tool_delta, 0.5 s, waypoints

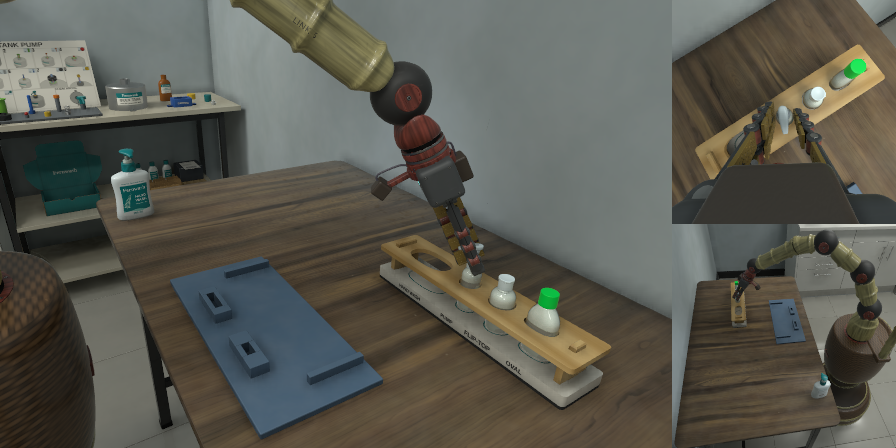R 218 349 656, 47 88 2, 3 1 -100, 31. Base. Camera 465, 1 41 91, 100 -2 0

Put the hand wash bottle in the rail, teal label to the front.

R500501482500500500505 B500500500
